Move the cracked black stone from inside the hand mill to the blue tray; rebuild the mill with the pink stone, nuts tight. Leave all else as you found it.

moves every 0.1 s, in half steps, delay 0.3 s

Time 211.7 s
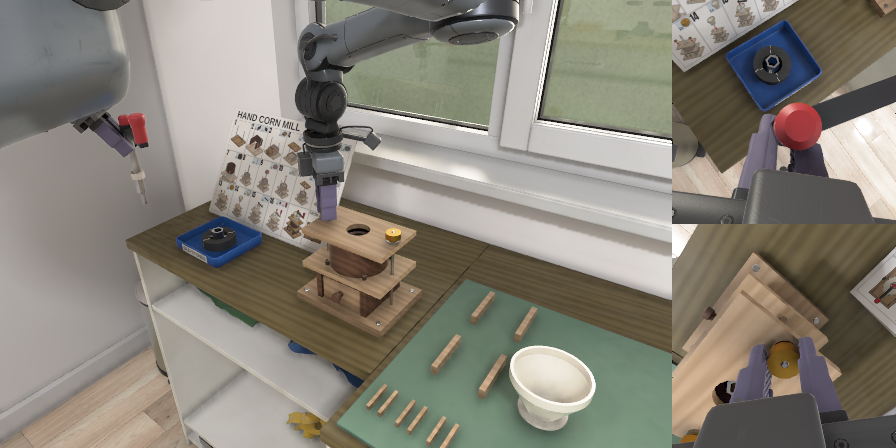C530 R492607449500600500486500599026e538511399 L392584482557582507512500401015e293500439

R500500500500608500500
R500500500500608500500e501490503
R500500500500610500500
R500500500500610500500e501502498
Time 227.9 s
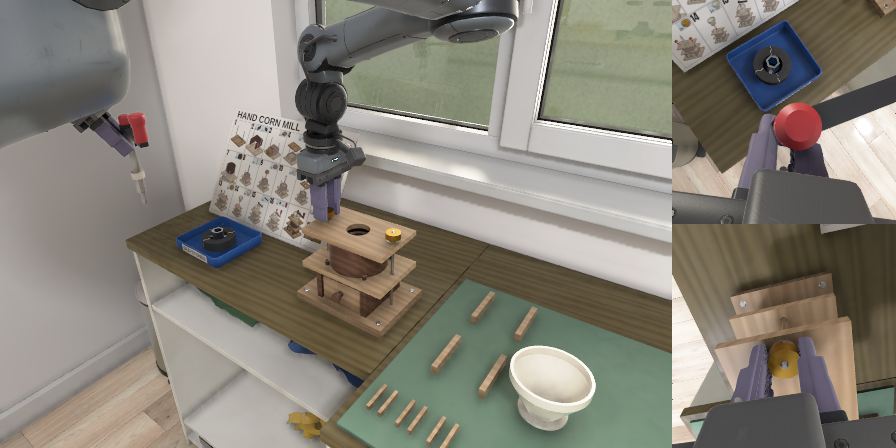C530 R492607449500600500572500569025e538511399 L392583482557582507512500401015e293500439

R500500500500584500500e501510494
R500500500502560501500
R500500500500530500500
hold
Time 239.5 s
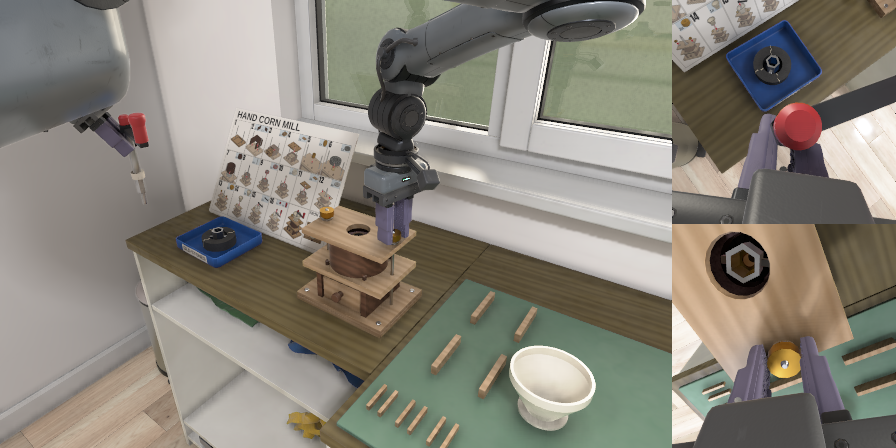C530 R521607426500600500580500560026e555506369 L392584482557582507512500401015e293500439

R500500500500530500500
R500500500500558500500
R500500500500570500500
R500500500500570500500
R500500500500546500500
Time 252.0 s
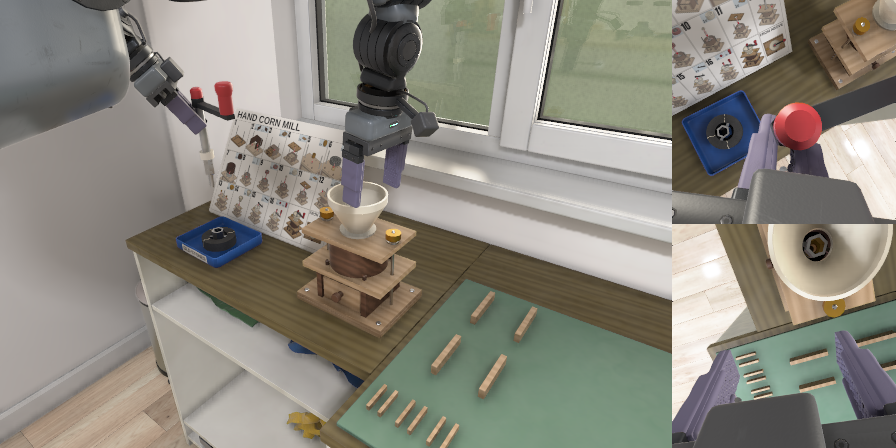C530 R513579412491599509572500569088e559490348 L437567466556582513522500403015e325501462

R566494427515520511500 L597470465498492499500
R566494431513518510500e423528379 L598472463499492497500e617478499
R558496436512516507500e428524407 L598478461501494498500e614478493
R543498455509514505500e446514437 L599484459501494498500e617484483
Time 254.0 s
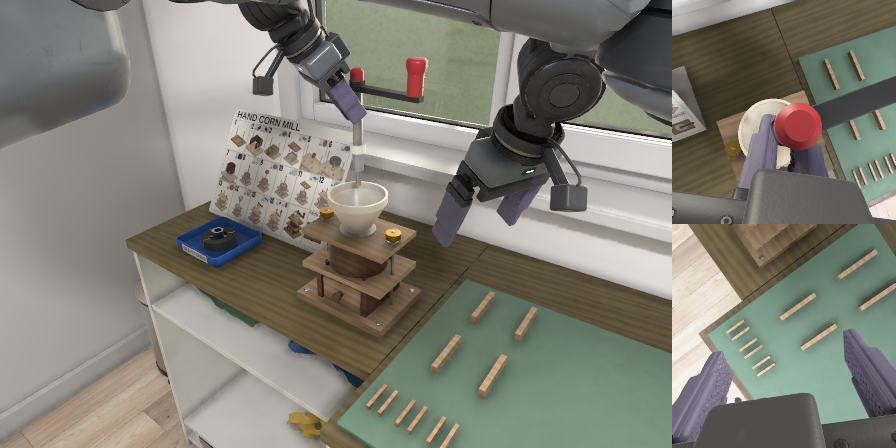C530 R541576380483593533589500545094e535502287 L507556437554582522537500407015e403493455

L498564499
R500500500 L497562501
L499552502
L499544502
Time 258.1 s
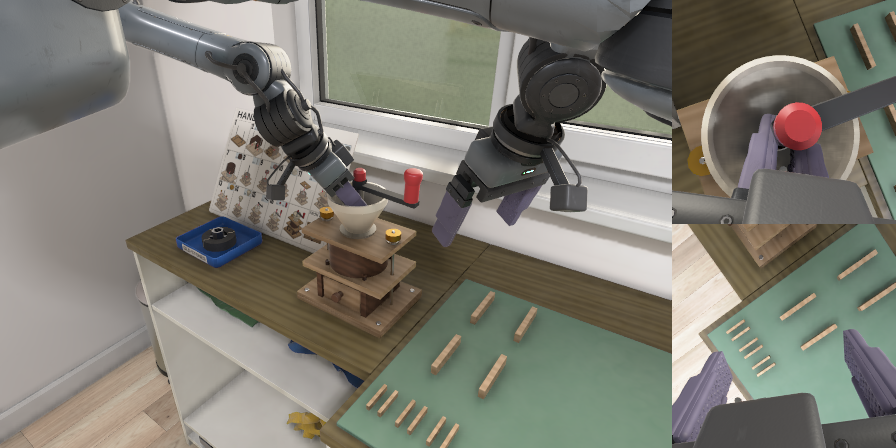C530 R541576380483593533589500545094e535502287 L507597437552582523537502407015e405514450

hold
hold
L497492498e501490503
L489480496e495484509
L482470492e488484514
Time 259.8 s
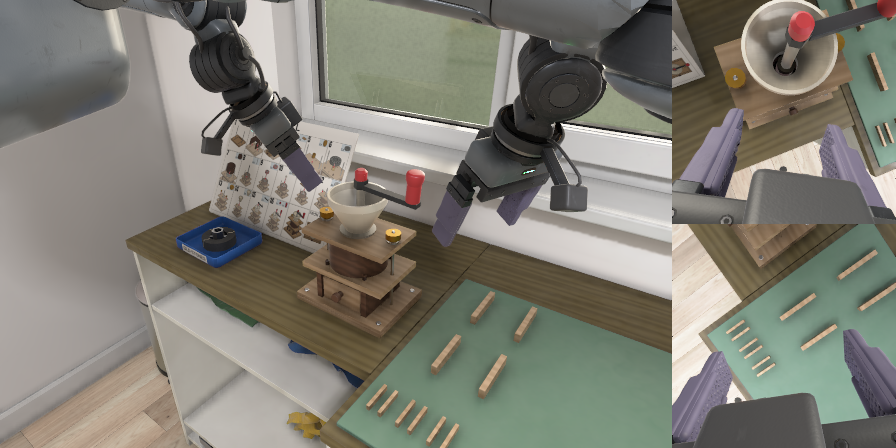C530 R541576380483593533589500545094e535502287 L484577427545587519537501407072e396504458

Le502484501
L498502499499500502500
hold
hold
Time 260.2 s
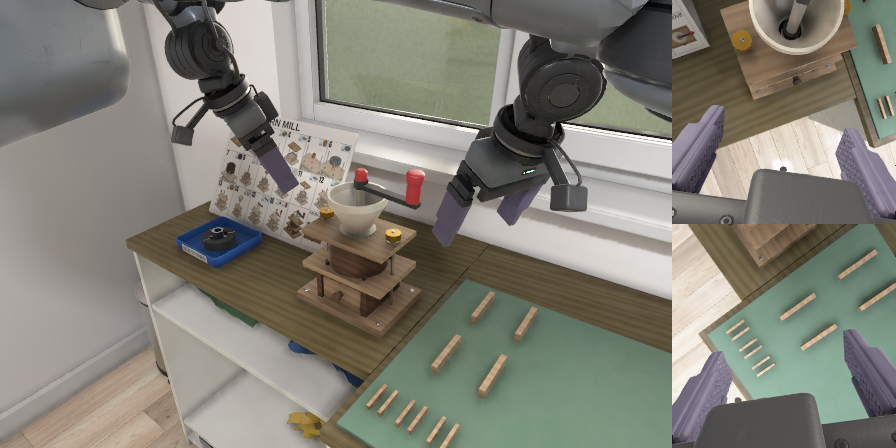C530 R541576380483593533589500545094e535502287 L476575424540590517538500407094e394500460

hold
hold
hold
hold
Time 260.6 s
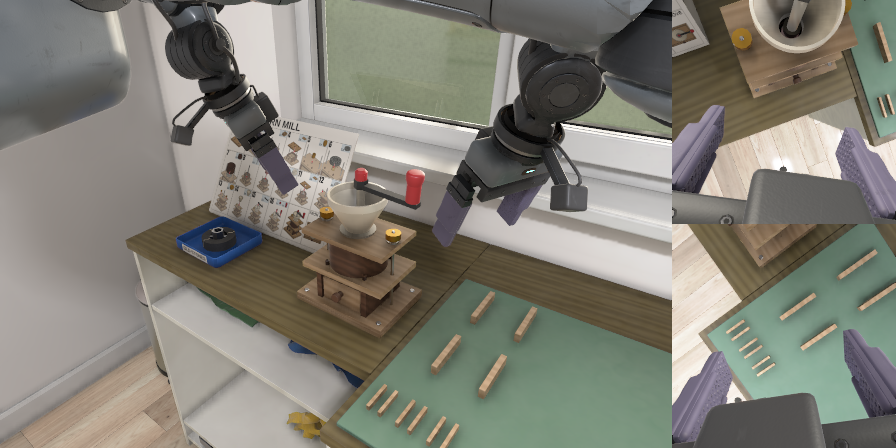C530 R541576380483593533589500545094e535502287 L476575424539591516538500407094e394499460

hold
hold
hold
hold
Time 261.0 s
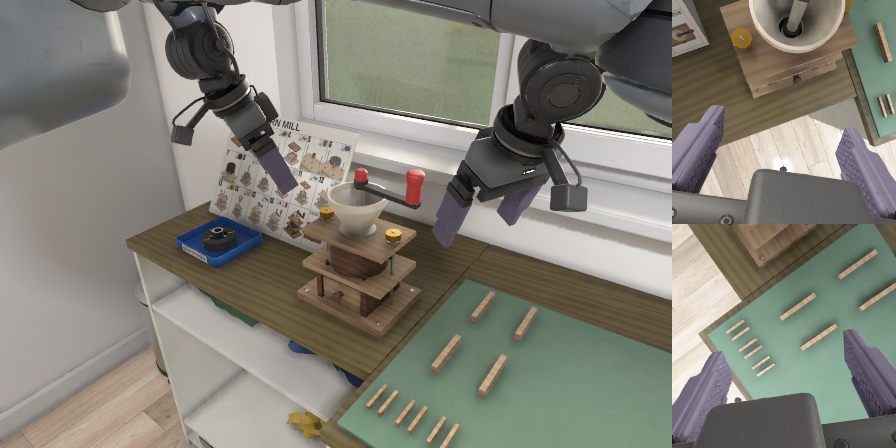C530 R541576380483593533589500545094e535502287 L476575424539591516538500407094e394499460

hold
hold
hold
hold
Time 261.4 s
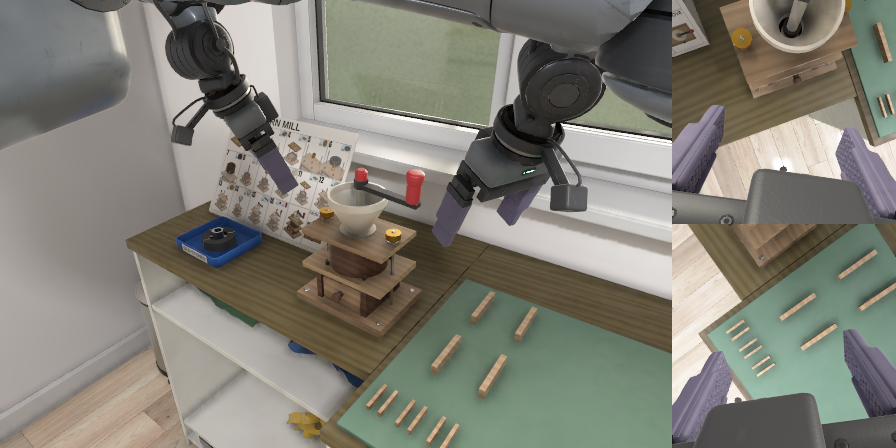C530 R541576380483593533589500545094e535502287 L476575424539591516538500407094e394499460

done
